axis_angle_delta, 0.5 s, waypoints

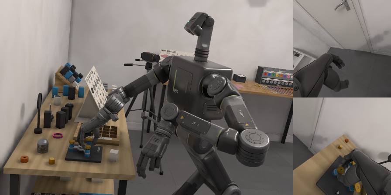R 482 -36 66, 0 1 -100, 100 -10 0, 18, tips 13 30 124, 24 62 126, 6 63 125, -10 43 56, -22 42 51. L 358 323 133, 0 0 -100, -81 -59 0, 45, tips 15 -17 124, 24 -77 126, 7 -76 126, -10 -40 66, -22 -39 60. Base. Camera 832 1214 690, -42 -87 -27, -91 40 14

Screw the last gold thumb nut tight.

right position: 0.0 0.0 0.0; rotation: -0.03 0.00 -1.00 27.4; gripper: 0.3; thumb: 0.4 1.9 -0.6; index: -0.2 -1.1 -0.4; middle: 0.0 -0.8 -0.3; ring: 0.0 0.0 0.0; little: 0.0 0.0 0.0
left position: 0.0 0.0 0.0; rotation: -0.63 0.77 -0.06 0.1; gripper: 4.5; thumb: 0.0 0.0 0.0; index: 0.0 0.1 -0.1; middle: 0.0 0.0 -0.1; ring: 0.0 0.0 0.0; little: 0.0 0.0 0.0
base: 0.0 0.0 0.0
